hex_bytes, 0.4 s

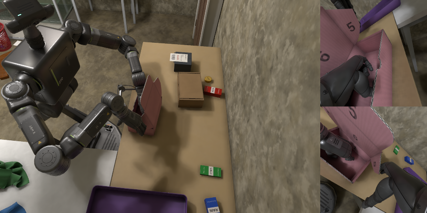R -131 921 544, -26 97 1, 96 26 -8, 96, tips 15 -12 123, 20 108 123, 4 106 126, -12 107 122, -28 104 102. L -76 1054 692, 2 100 -6, -34 6 94, 19, tips 17 -22 105, 17 -68 108, 6 -44 75, -10 -40 66, -21 -39 59. Base. Camera 1053, 1 81 59, 100 -1 0

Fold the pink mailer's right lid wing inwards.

8C87A785072E82B8460008008008008037EE8008008008008008008008008008007FF8067FF800800800BFA81A7F57FD800800800800800800800800800800800800800800800
